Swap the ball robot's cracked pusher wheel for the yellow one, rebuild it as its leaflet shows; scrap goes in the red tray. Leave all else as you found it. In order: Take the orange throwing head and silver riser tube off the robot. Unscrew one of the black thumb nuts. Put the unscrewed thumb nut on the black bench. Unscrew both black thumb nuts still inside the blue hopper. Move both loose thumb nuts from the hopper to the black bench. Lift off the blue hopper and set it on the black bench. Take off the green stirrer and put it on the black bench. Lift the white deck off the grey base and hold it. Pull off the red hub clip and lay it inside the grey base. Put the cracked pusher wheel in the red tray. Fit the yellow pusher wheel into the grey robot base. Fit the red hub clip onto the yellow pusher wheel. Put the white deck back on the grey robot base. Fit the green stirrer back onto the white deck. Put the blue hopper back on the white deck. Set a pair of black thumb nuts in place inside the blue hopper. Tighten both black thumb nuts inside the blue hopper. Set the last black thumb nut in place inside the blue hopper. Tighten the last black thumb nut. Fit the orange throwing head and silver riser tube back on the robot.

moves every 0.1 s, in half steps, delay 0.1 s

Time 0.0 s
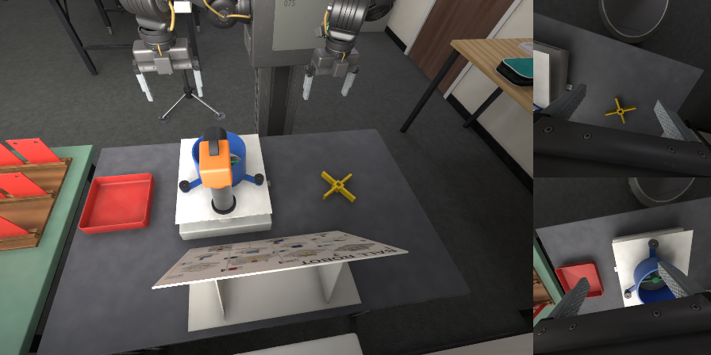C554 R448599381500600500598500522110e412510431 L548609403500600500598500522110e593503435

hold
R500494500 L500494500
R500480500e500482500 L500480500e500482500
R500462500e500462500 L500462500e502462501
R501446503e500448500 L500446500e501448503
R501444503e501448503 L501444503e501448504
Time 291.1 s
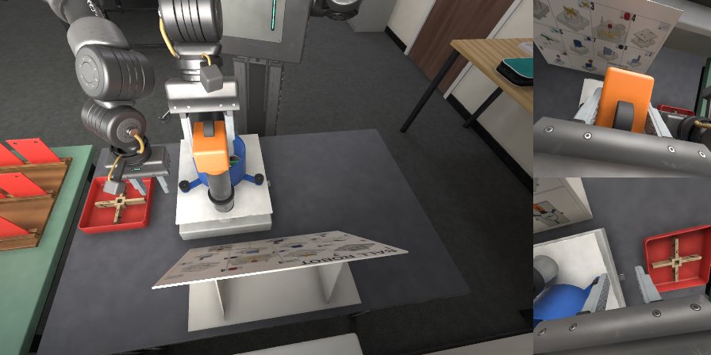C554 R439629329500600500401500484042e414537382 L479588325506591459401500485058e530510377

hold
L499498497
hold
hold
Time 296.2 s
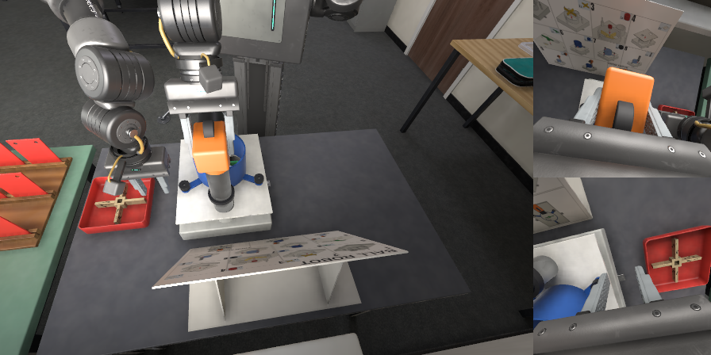C554 R439629329500600500401500484042e414537382 L479588324506591460401500485058e529511377

L499488502
hold
hold
hold
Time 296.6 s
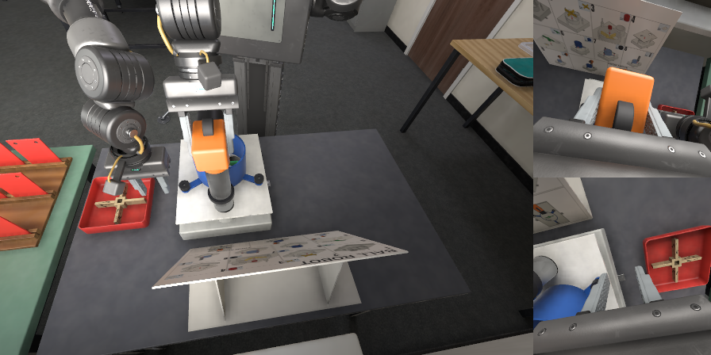C554 R439629329500600500401500484042e414537382 L479587324506591460401500485058e529510377

hold
hold
L501496503
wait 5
L499498502
L499500502
L499504502
L501506503
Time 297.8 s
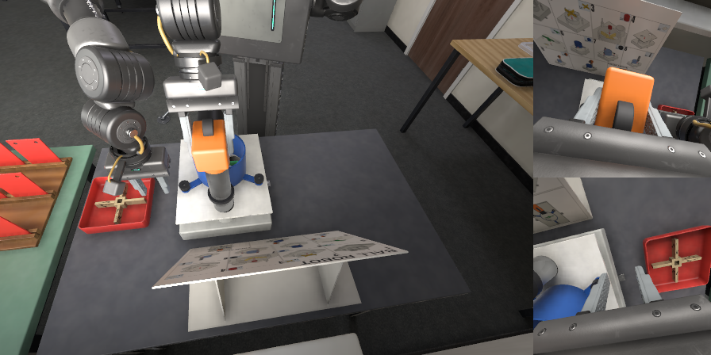C554 R439629329500600500401500484042e414537382 L479587324506591460401500485058e529510377

L501508503
L501508503
L499514502
L500518500
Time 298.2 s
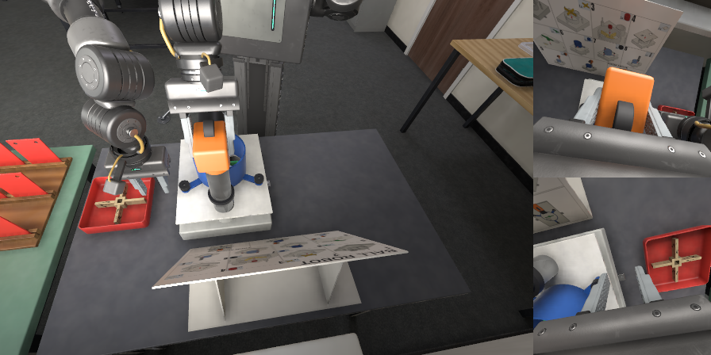C554 R439629329500600500401500484042e414537382 L479588325506591459401500485058e530511377

L498498499
hold
hold
L500498500500500500500
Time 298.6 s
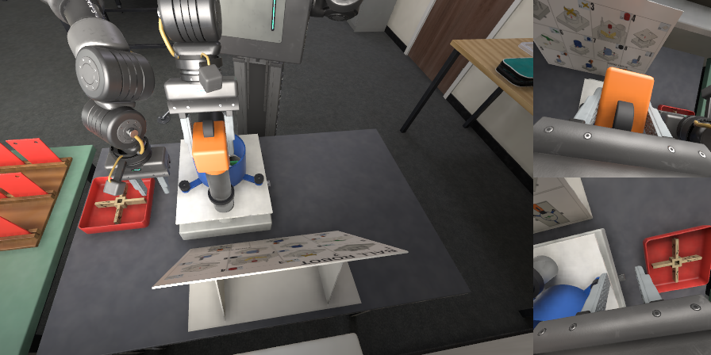C554 R439630328500600500401500484042e414538382 L479588324506591460401500485058e529511377

L501498503
hold
hold
L499500502
